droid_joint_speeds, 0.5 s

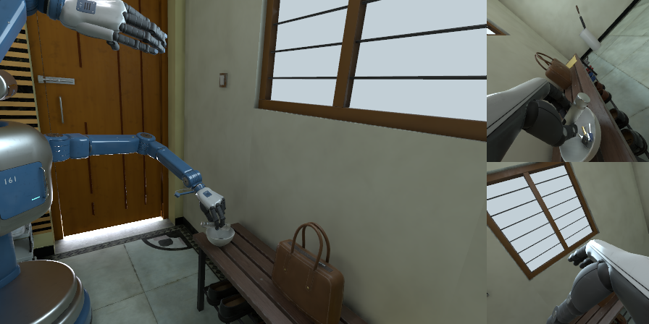R joints 105 28 -38 95 -105 77 -87, 664 5 905, 14 90 -40, 98 -8 16, 136, tips 21 -16 175, 30 148 177, 6 149 178, -18 150 173, -40 147 146. L joints 83 67 -100 97 74 -21 -3, 828 408 114, 35 2 -94, -75 61 -26, 21, tips 22 -45 176, 33 -85 178, 9 -89 177, -14 -61 79, -31 -60 72. Torso joints 24. Camera 1137 -772 780, -15 95 -26, 98 18 7

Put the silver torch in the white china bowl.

[0.01, 0.00, 0.00, -0.01, 0.00, 0.00, 0.00, 0.00, 0.000, 0.000, 0.000, 0.000, 0.000, 0.000, 0.000, 0.000, 0.000, 0.000, 0.000, 0.000, 0.000, 0.000, 0.000, -0.06, -0.04, -0.05, -0.05, -0.08, 0.11, 0.06, 0.96, 0.000, 0.000, 0.000, 0.000, 0.000, 0.000, 0.000, 0.000, 0.000, 0.000, 0.000, 0.000, 0.000, 0.000, 0.000, -0.004]
